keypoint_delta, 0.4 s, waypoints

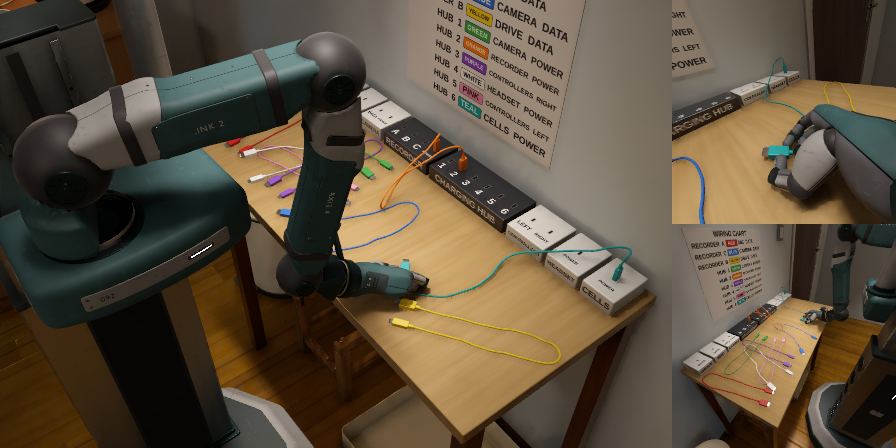R 82 897 824, 36 62 69, 89 -1 -45, 5, tips 18 33 106, 18 63 108, 6 43 72. Base. Camera 897, -3 68 73, 100 5 0

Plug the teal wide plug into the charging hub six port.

R499505503503497500494498505t501505498i501494498m501500495 B500500500
